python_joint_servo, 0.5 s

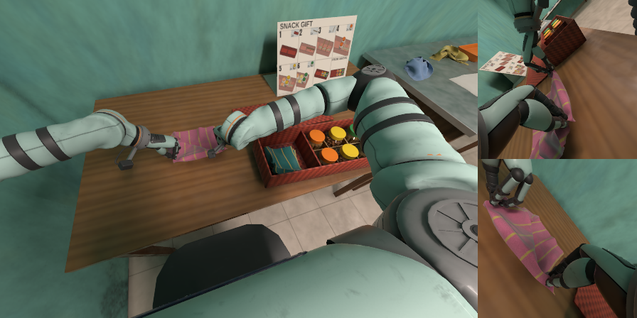R joints 83 51 -87 121 62 -84 116, 464 -78 76, 0 0 -100, 99 17 0, 0, tips 13 33 106, 16 43 106, 2 41 107. L joints 73 58 -75 107 104 -49 -7, 463 87 77, 0 0 -100, -21 98 0, 0, tips 11 -34 105, 17 -40 105, 3 -42 106. Torso joints 234. Base. Head -17 52. Camera 134 -22 543, 48 -18 -86, -29 -96 4
right.servo_j([1.443, 0.887, -1.526, 2.116, 1.089, -1.474, 2.023])
right.gripper.move(0.000)
right.move_thumb(0.013, 0.033, 0.106)
right.move_index(0.016, 0.043, 0.106)
right.move_middle(0.002, 0.041, 0.107)
left.servo_j([1.280, 1.017, -1.313, 1.860, 1.821, -0.859, -0.122])
left.gripper.move(0.000)
left.move_thumb(0.011, -0.034, 0.105)
left.move_index(0.017, -0.040, 0.105)
left.move_middle(0.003, -0.042, 0.106)
torso.move(0.234)
base.move(0.000, 0.000, 0.000)
head.move(-0.300, 0.902)

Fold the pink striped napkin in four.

right.servo_j([1.353, 0.854, -1.572, 2.207, 0.987, -1.577, 2.163])
right.move_thumb(0.015, 0.053, 0.099)
right.move_index(0.016, 0.031, 0.102)
right.move_middle(0.004, 0.033, 0.103)
left.servo_j([1.212, 1.042, -1.372, 1.987, 1.608, -0.770, 0.001])
left.move_thumb(0.015, -0.052, 0.098)
left.move_index(0.016, -0.031, 0.101)
left.move_middle(0.004, -0.035, 0.103)
torso.move(0.235)
